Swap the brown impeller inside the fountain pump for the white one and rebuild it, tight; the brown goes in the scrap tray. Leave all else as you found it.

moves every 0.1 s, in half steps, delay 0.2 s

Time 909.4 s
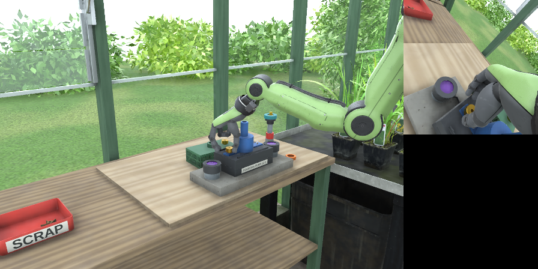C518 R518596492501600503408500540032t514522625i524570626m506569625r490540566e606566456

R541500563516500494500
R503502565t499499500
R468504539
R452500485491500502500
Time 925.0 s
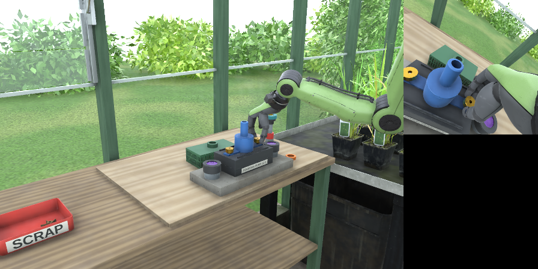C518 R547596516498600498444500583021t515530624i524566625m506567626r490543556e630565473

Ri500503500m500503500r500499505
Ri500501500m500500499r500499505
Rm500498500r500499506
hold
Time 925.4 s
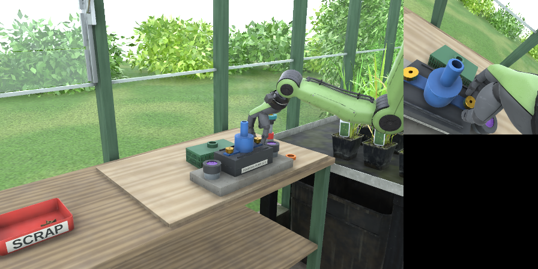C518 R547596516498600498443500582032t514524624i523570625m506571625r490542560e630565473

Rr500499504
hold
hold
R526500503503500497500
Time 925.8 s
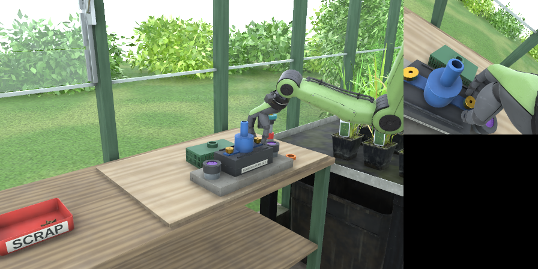C518 R547596516498600498443500582031t514524624i523570625m506570625r490540566e630565473

R545500510506500493500
R524502527507500491500i500499500
R484502535i500496499
R446500508496500505500
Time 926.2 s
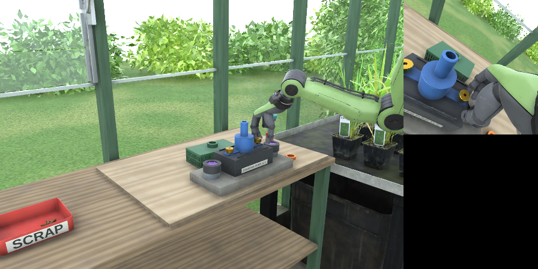C518 R552596518501600501443500582031t514524624i523571626m506570625r490540566e634564476

R432500469489500516500
R465498447489500516500t502501500
R511496451t506506500
R555502490504500495500t502502500
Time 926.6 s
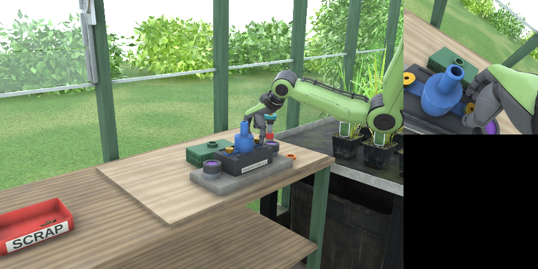C518 R542596515494600496443500582032t514522625i524569625m506570625r490540566e627566472

R568502531511502484500
R537504552509502484500m499493498
R493504548
R449498511496500505500
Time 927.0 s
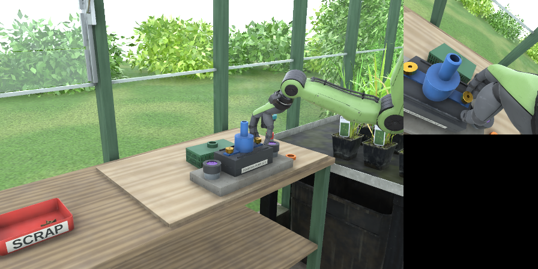C518 R552596518501600501444500583032t515524625i524572625m507570626r490540566e634565475

R434498467490500514500
R465498447489500516500
R511498453m500501500
R555502490504500495500
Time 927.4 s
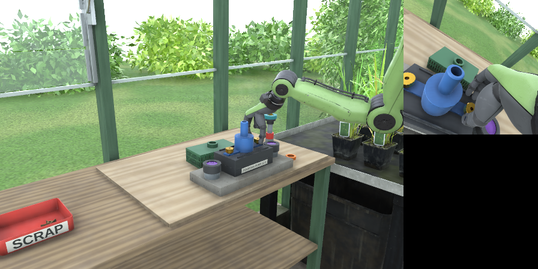C518 R542596515494600496444500583032t515522625i524570625m506569625r490540566e627566472

R568500531511500484500
R539504552511500484500m499493499
R495504548505500491500m499495499
R449498511496500505500m500499500
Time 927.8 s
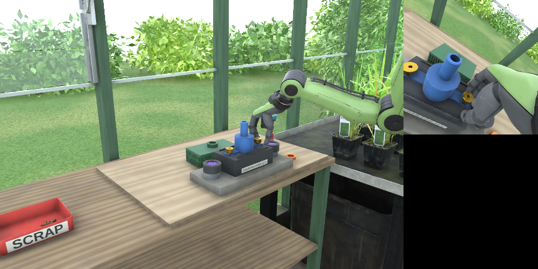C518 R552597518501600501443500582033t515524625i524572625m507571625r490540566e634565475

R432498469490500514500
R465500447489500516500
R511498453
R555500490504500495500
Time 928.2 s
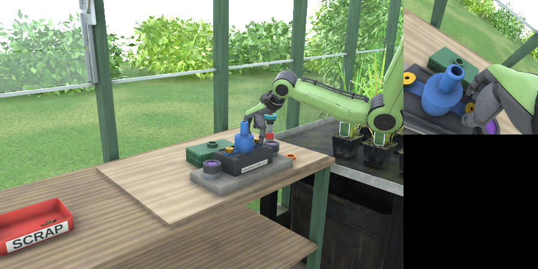C518 R542596515494600496443500582032t515522625i524570625m507570625r490540566e627566472

R568500531511500484500
R537504552509502484500
R495504548505502491500m499495499
R449498511496500505500m500499500
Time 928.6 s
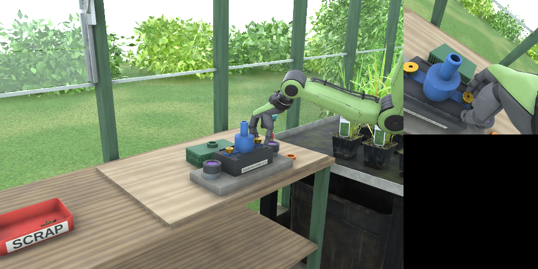C518 R551597518501600501444500583033t515524625i524572625m507571626r490540566e634565475

R434500469490500514500
R467498447489500516500t502501500
R511498453t505506500
R555500490504500495500t501502500
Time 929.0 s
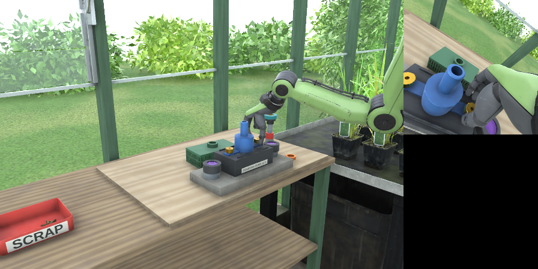C518 R542596515494600496444500583032t515522625i524570625m507569626r490540566e627566472

R568500531511500484500
R537504552509500484500m498493498
R495504548505502491500
R449498511496500505500
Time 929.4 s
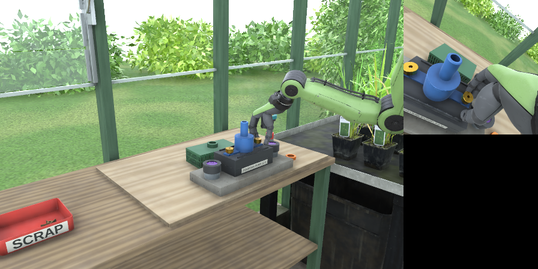C518 R551597518501600501443500582032t516524625i524572625m507570626r490540566e634565475

R434500469490500514500t499499500
R467498447490500514500
R511498453495500509500t505505499
R555502490504500495500
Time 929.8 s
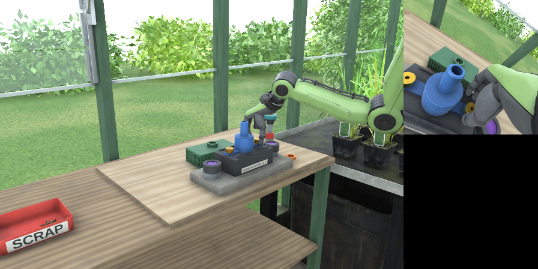C518 R542597515495600496444500583032t514522625i524570625m506569625r490540566e627566472

R568500533511500484500t500501500
R539504552509502484500
R500504552505502489500
R483498533
